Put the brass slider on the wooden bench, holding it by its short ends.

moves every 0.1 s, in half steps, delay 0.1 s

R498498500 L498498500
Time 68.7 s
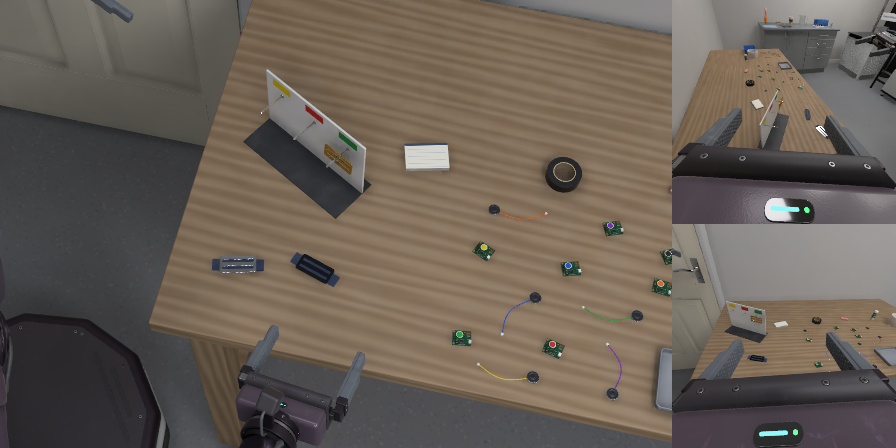C563 R502840380538525589593486465110e407851307 L440834518582531451448502414110e318846532

R497502505
R496506516498502501497
R496514536495504503500
R495524556493504504496
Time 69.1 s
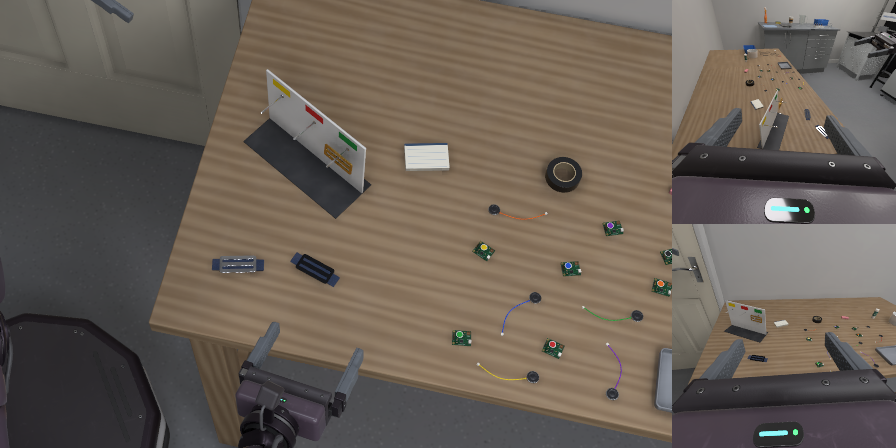C563 R502842384539527588592487464107e407852307 L440834518582531451448502414110e318846532

R495532573490506506500
R494538585490508508496
R495542591490510508500
R495542593490510508496
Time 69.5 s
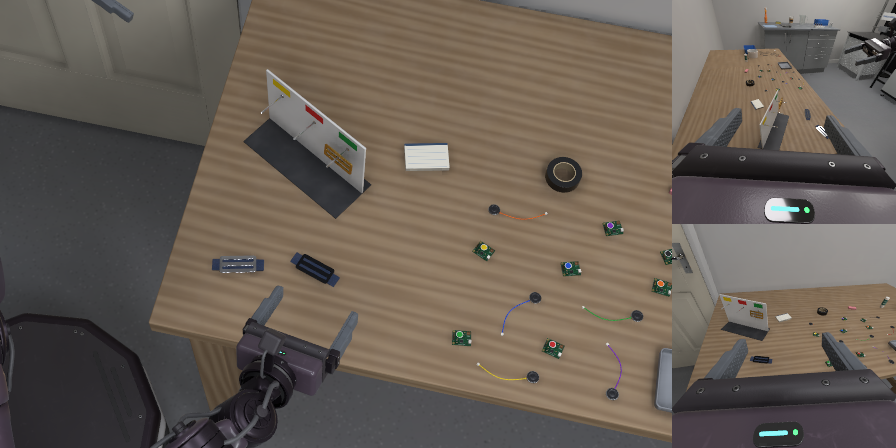C563 R502851403541536584591489460099e413851308 L440834518582531452448502414110e318846532

R495542593490510508500
R495542591489510510496e567484520
R495544589489512510500e569506539
R497544590489512510495e566532559
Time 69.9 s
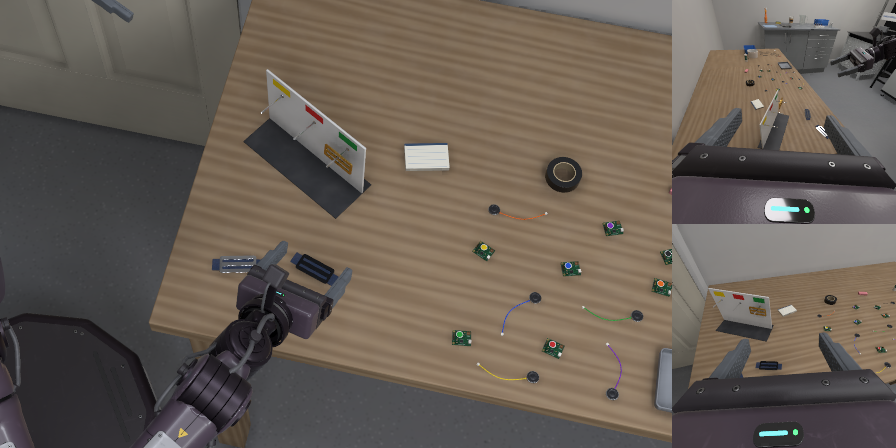C563 R501860423545545577588492453091e426848312 L440834518582531452448502414110e318845532

R497544590489512510500e562550578
R497544592491512510497e554556593
R497544592491512510500e545554599
R499544592491514510500
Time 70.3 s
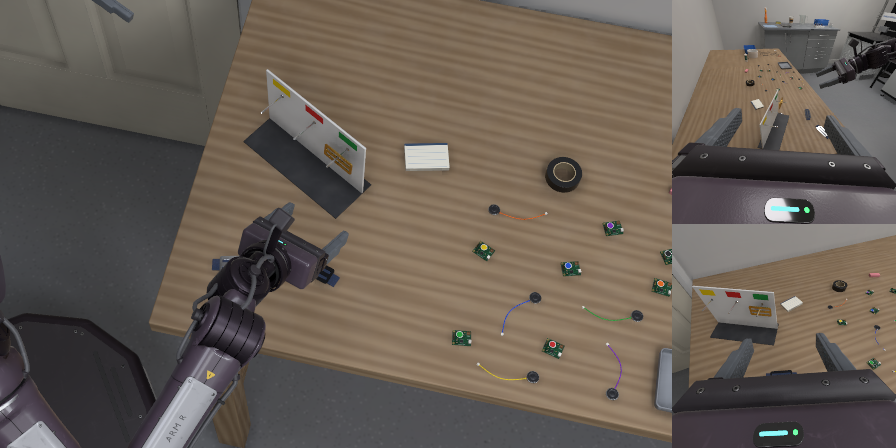C563 R502871443548554569584496446083e438860331 L440834518582531452448502414110e318846532

R499544592491514510500
R499546590491514510500
R501544582494516509500
R502538570496516509500
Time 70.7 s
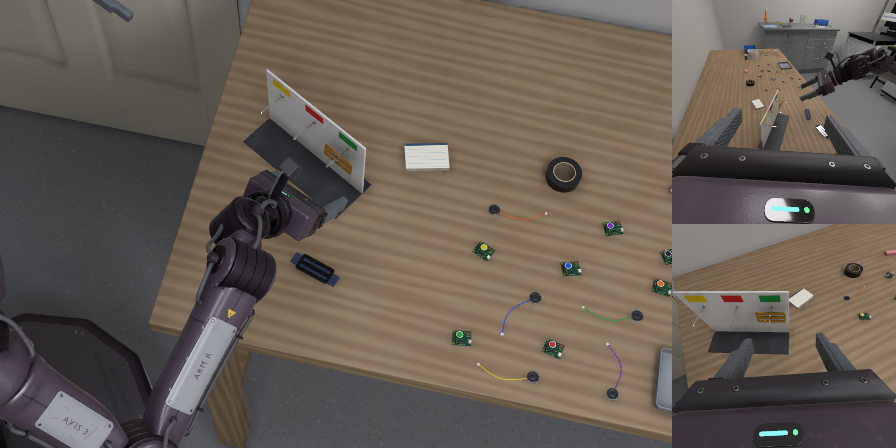C563 R502881464550562560577498437083e444866352 L440834518582531452448502414110e318846532

R502528552496512507500
R502518533497508503500
R501510515500504502500
R500502502
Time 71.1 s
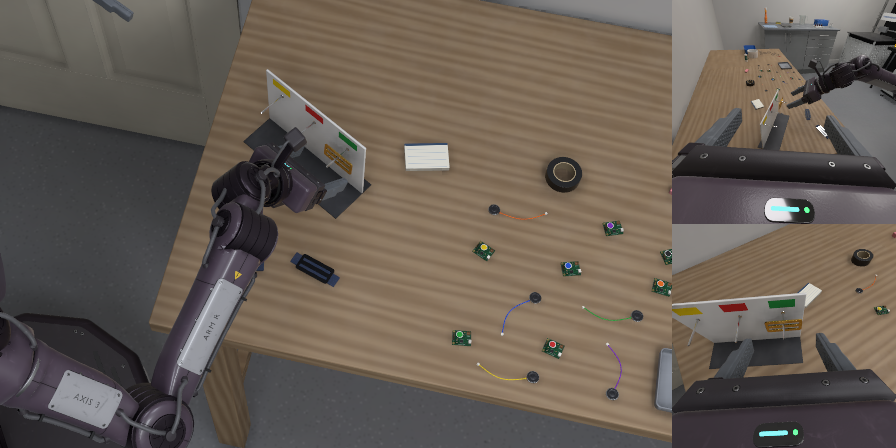C563 R503886472552565555573500432083e445867361 L440834518582530451448502414110e318846532

hold
hold
hold
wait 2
R499498496
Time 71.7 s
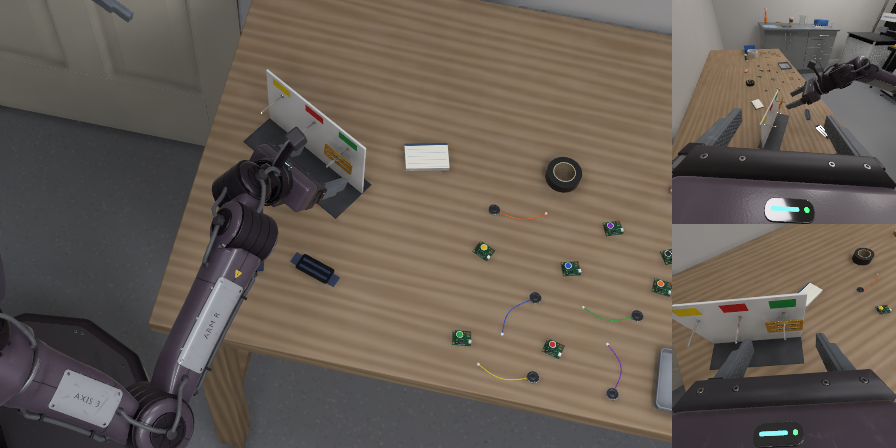C563 R503886472552565555573500432083e445867361 L440834518582530451448502414110e318846532

hold
R499498496
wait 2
R502502500
R505506503
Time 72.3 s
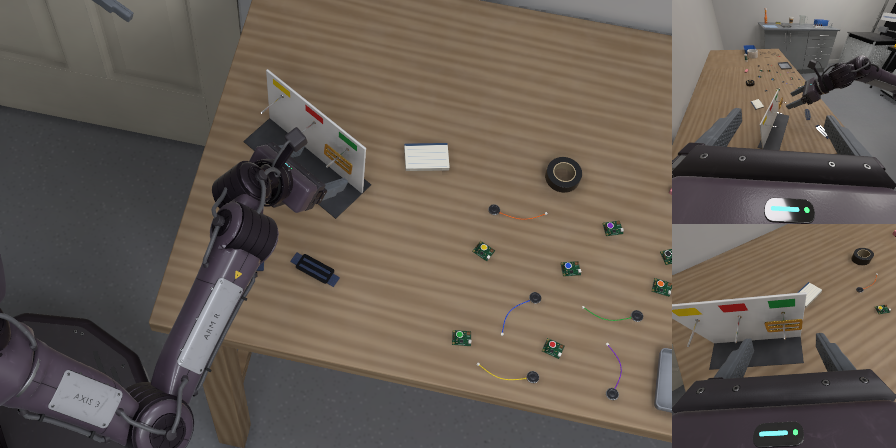C563 R503886472552565555573500432083e445867361 L440834518582530451448502414110e318846532

R510512509
R513518513
R515520516e502500517
R515520514e500500518
